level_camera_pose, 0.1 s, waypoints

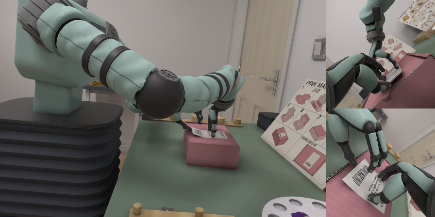R 181 233 774, 1 100 1, 10 -2 99, 46, tips 13 10 104, 18 68 105, 3 69 105. L 120 217 778, 67 74 -4, -74 67 5, 28, tips 13 -18 104, 18 -58 105, 3 -58 105. Base. Camera 1117, 2 21 98, 100 -8 0
R545558444501600501510498599046t500500500i500500500m500500500 L530554444567574496426567505028t500500500i500500500m500500500 B500500500

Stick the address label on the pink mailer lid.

R545559443501600502510498599042t496503500m501500500 L526554445558581497419558505028t500498500 B501500500
